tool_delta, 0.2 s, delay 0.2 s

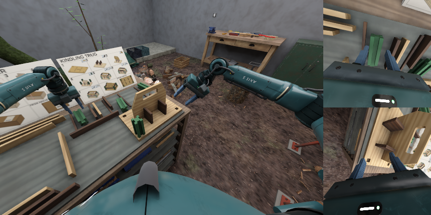R 103 339 428, -57 81 8, -81 -58 12, 68. L -474 413 431, 2 100 3, 75 -3 66, 47. Base. Head -6 43. Camera 490, 0 68 73, 100 0 0

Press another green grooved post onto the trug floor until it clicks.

R500500500500500500500 L511495502503498495500 B500500500
